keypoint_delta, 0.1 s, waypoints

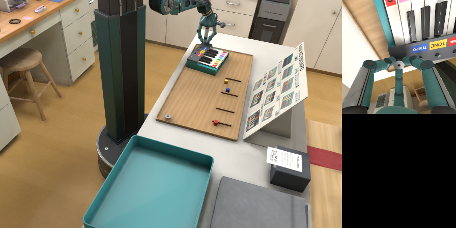R 241 721 1473, 0 100 0, -94 0 -35, 20, tips 0 -18 152, 16 9 152, -16 9 152. Base. Camera 1575, 5 65 76, 100 -7 0

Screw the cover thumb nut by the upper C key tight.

R500499501488500484513500514t500516492i481488488m521488488 B500500500
